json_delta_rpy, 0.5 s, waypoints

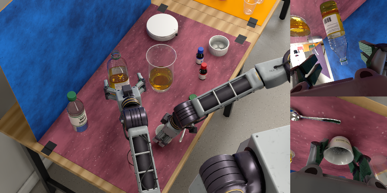R 439 306 44, 26 27 -93, -72 70 0, 68. L 598 422 217, 94 -1 -33, 1 100 0, 112. Camera -356 546 1527, 55 -12 -83, -25 -97 -3

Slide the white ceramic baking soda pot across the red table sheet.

{"right": {"position": {"x": 5.6, "y": 16.3, "z": -6.6}, "rotation": {"roll": 0.4, "pitch": -0.2, "yaw": 13.3}, "grip": 0.59}, "left": {"position": {"x": 0.2, "y": 0.4, "z": 0.9}, "rotation": {"roll": -0.1, "pitch": -0.1, "yaw": 0.0}}}
